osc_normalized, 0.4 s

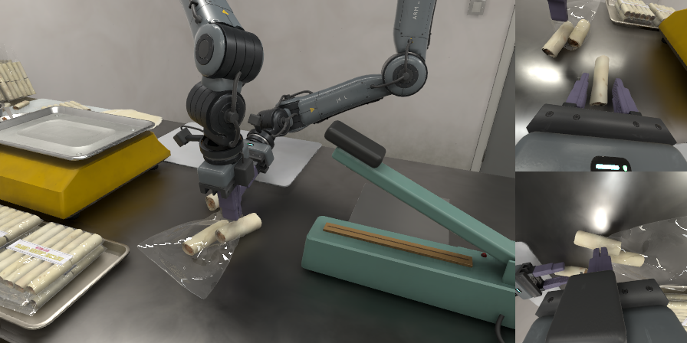R 512 -15 62, -20 2 -98, 97 -11 -20, 2. L 361 -80 26, 86 -23 -45, -25 -97 0, 45. Base. Camera 1076 210 433, -86 -27 -43, -30 95 1

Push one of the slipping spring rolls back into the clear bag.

[0.000, 0.000, 0.000, 0.000, 0.000, 0.000, 1.00, -0.067, 0.048, 0.130, 0.021, 0.057, -0.007, 0.05, 0.000, 0.000, 0.000]
